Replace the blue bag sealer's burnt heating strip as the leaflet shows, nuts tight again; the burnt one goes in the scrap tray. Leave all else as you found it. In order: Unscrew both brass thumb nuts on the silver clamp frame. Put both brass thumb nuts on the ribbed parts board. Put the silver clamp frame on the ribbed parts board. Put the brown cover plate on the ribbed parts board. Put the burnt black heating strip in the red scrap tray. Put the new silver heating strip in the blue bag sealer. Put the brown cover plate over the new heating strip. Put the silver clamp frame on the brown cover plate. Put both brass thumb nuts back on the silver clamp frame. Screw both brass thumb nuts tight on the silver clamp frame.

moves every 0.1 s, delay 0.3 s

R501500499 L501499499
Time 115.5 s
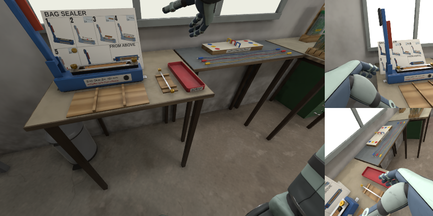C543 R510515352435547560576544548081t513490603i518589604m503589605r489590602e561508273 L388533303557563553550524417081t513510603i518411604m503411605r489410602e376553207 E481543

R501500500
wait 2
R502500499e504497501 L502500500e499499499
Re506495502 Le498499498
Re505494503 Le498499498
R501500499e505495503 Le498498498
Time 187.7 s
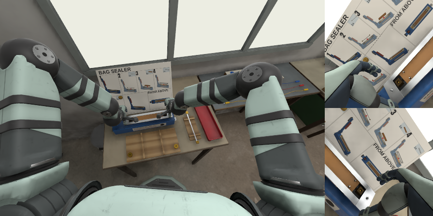C557 R507658349500600502481498598069t513499605i519581606m506580606r492534555e554558305 L447658338500600502519502402070t512502604i520420605m505419605r492466555e428545307 E504557

R501499500 L501499498
L502499498
R502499499
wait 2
R500508499 L500507499
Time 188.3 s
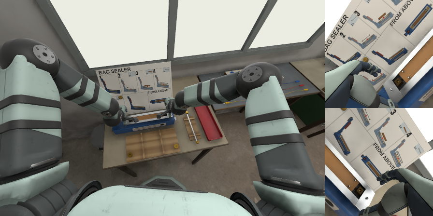C557 R507658350500600502481498598069t513499605i519581606m506580606r492534555e555558305 L447658337500600501519502402070t512502604i520420605m505419605r492466555e428545307 E504557

R499516499 L500515500
R499517500 L500516501
R500513500 L501513500
R500510499 L501510499
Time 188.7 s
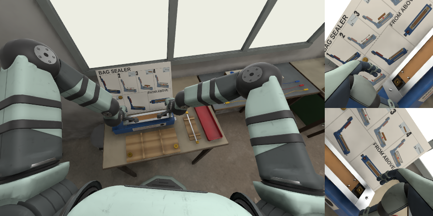C557 R507660350500600502481498598069t513499605i519581606m506580606r492534555e554561306 L447660338500600501519501402070t512502604i520420605m505419605r492466555e429549308 E504557

R500507498 L501507499
R501503499
hold
hold
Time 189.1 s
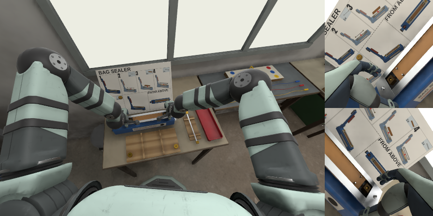C557 R506666350500600502481498598069t513499605i519581606m506580606r492534555e552565306 L447666338500600501519501402070t512502604i520420605m505419605r492466555e430553309 E504557

Rt500501500m500499500 Lt500498500i500501500m500502500
Rt500504500i500497500m500496500 Lt500495500i500505500m500505500
Lm500505500
Rt500504500i500497500m500496500 Lt500495500i500505500m500505500
Rt500504500i500497500m500496500 Lt500495500i500505500m500505500
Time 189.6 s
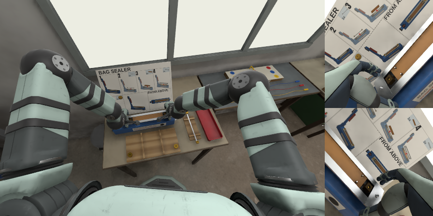C557 R507667350500600502481498598067t513500605i519580606m506579606r492534555e553565306 L447666338500600501519501402066t512500605i520421605m505421605r492466555e430553310 E504557

Ri500497500m500495500 Li500505500m500505500
Rt500504500i500497500m500495500 Lt500499500i500505500m500505500
Ri501497500m500495500 Lt500501500i500505500m500505500
Rt500499500i501497500m500495500 Lt500497500i500501500m500501500
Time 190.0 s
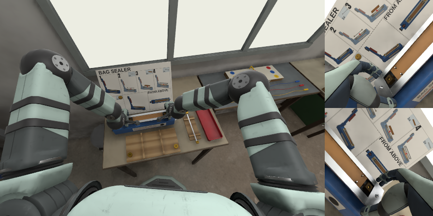C557 R507667350500600502481498598058t513504605i519576606m506574606r492534555e553565306 L447666338500600501519501402055t512495604i520428605m505428605r492466555e430553310 E504557

Ri500497500m500500499 Lt501491500i500501500m500501500r500500499
Ri500496500 Lt501488500i500501500m500501500r500500497
Rt500499500i500496500 Li500503500m500503499
Ri500496500 Li500505500m500505499
Rt500503500i500500499m500498500 Lr500500498
